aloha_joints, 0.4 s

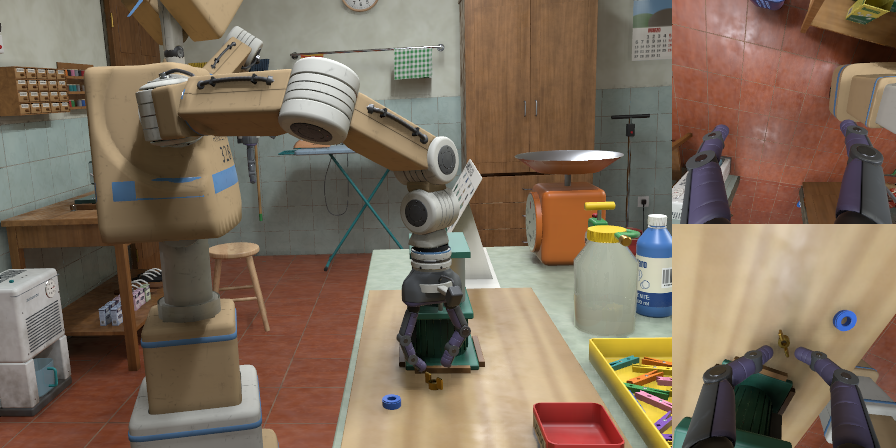R joints 97 50 -124 87 -61 5 -58, 395 -419 60, 0 0 -100, -100 -9 0, 24, tips 0 -21 146, 0 20 146. L joints -40 137 -80 78 49 42 -134, 166 714 231, 0 0 -100, 0 -100 0, 126, tips 0 75 146, 0 -74 147. Torso joints 540. Base. Camera 117 -1365 470, 14 97 -19, 99 -15 -5
[-0.700, 2.400, -1.404, 1.369, 0.855, 0.733, -2.337, 1.00, 0.000, 0.075, 0.146, 0.000, -0.074, 0.147, 1.693, 0.878, -2.166, 1.522, -1.060, 0.091, -1.017, 0.19, 0.000, -0.021, 0.146, 0.000, 0.020, 0.146, 0.540, 0.000, 0.000, 0.000]

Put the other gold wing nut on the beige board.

[-0.694, 2.402, -1.407, 1.367, 0.857, 0.739, -2.335, 1.00, 0.000, 0.075, 0.146, 0.000, -0.074, 0.147, 1.935, 0.878, -2.144, 1.627, -1.262, 0.205, -0.885, 0.20, 0.000, -0.021, 0.146, 0.000, 0.021, 0.146, 0.538, 0.000, 0.000, 0.000]
